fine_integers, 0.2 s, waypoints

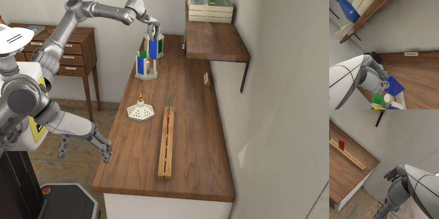R 405 -389 1178, 0 0 -100, 100 0 0, 104, tips 9 -10 133, 25 112 135, 7 113 135, -11 113 131. L 603 508 1173, 4 4 -100, -72 -69 -5, 0, tips 17 -43 134, 25 -58 136, 6 -57 135, -11 -47 61. Base. Camera 583 -923 1703, 6 82 -58, 100 -4 4
40468,-38945,117845,-22182,-22207,-3,10370,876,-994,13308,2490,11222,13493,654,11267,13535,-1139,11306,13135,60293,50847,117283,-28450,12187,-296,0,1739,-4339,13382,2545,-5787,13551,606,-5731,13501,-1094,-4662,6054,0,0,0

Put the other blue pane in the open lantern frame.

40471,-38949,117842,-22192,-22208,4,10370,877,-993,13308,2491,11221,13493,655,11266,13535,-1140,11305,13136,60153,56570,117198,-28693,11269,-285,0,1539,-5839,12782,2354,-4934,13226,590,-5084,13118,-1093,-4669,6056,-6,-15,0
